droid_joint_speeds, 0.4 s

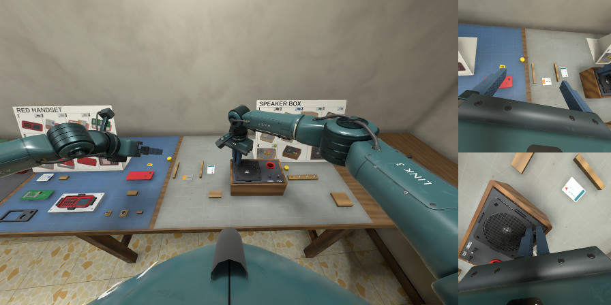R joints 83 6 -100 53 -88 78 -94, 566 -32 102, -1 1 -100, 61 79 0, 8. L joints 84 77 -93 120 -123 45 42, 509 297 217, 68 -19 -71, -25 -97 3, 110. Torso joints 440. Base. Head 0 43. Camera 112 0 571, 73 0 -68, 0 -100 0

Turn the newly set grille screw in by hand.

[0.01, 0.02, 0.00, 0.03, 0.00, -0.02, 2.09, 1.00, 0.00, 0.00, 0.00, 0.00, 0.00, 0.00, 0.00, 0.00, 0.000, 0.000, 0.000, 0.000, 0.00, 0.00]
